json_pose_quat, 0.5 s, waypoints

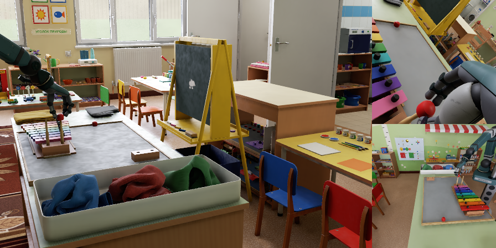R 256 462 176, -3 4 -100, 44 90 2, 28, tips 15 25 124, 24 68 125, 6 68 125. Base. Camera 1122 -930 534, -24 94 -25, 97 25 0
{"arm": {"position": [0.256, 0.462, 0.176], "rotation": [0.018, -0.228, -0.973, -0.016], "gripper": 0.028, "thumb": [0.015, 0.025, 0.124], "index": [0.024, 0.068, 0.125], "middle": [0.006, 0.068, 0.125]}, "base": [0.000, 0.000, 0.000]}

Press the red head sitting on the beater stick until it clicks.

{"arm": {"position": [0.256, 0.462, 0.192], "gripper": 0.031, "thumb": [0.015, 0.024, 0.124], "index": [0.024, 0.070, 0.125], "middle": [0.006, 0.069, 0.125]}}
